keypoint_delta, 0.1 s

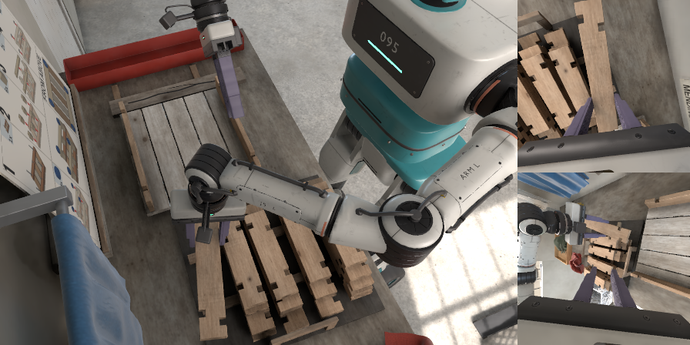R -43 640 561, 24 71 -66, -24 70 67, 34. L -101 794 351, -11 99 -2, -99 -11 -13, 49. Base. Camera 1709, 1 84 54, 100 -1 0

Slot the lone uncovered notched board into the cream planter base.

R502514494500501500500501500 L530494517485491524464501495 B500500500
